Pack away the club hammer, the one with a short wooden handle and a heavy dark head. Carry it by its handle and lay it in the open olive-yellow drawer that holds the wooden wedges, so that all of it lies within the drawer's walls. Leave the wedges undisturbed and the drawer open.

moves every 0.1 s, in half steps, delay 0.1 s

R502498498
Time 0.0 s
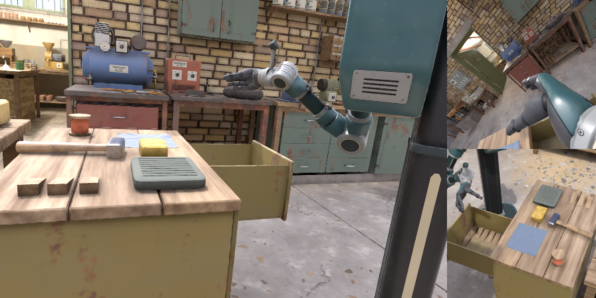C513 R504501550402519511511499599096t515488623i521606624m504606625r487607622l472604602e616540523

R502492498
R502478498e500480502
R499462496e502464500
R499452496e504452499
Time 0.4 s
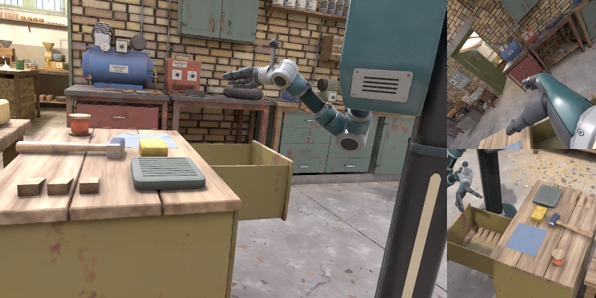C513 R504498550402519511511499599096t515488623i521606624m504606625r487607622l472604602e616539523

R501458496e506454497
R502470498e506466497
hold
hold
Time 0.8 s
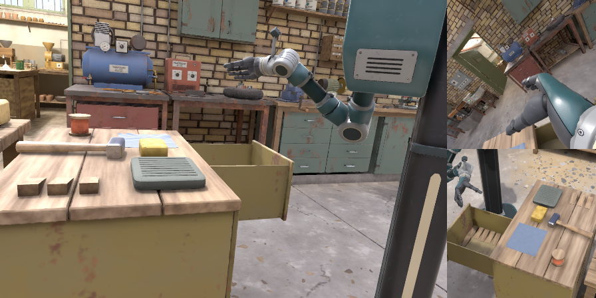C513 R504491550403519511511499599096t515488623i521606624m504606625r487607622l472604602e616530523

hold
hold
hold
R484502483498496498500t500501501i500499501m500498500r500498500l500499501
R465510466493490493500t500507501i500493501m500493500r500493500l500495503
